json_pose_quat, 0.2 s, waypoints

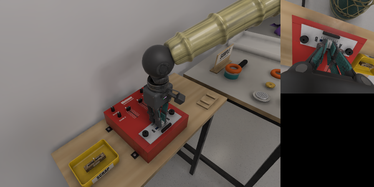R 528 -84 95, 0 -1 -100, -18 98 0, 12. Camera 208 162 564, 66 -37 -65, -54 -84 -6
{"arm": {"position": [0.528, -0.084, 0.095], "rotation": [0.001, 0.090, -0.996, 0.003], "gripper": 0.012}}

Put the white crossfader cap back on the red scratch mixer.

{"arm": {"position": [0.530, -0.083, 0.097], "rotation": [0.000, 0.090, -0.996, 0.002], "gripper": 0.007}}
